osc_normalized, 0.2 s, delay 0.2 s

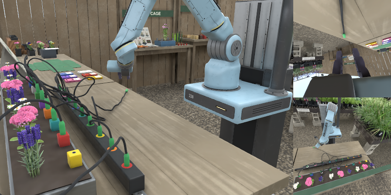R 418 -213 97, -31 -57 -76, 86 -50 2, 24. Base. Camera 886 800 352, -47 -83 -30, -87 49 0

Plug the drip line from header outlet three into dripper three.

[-0.009, -0.020, -0.046, 0.004, 0.007, -0.004, 0.33, 0.000, 0.000, 0.000]
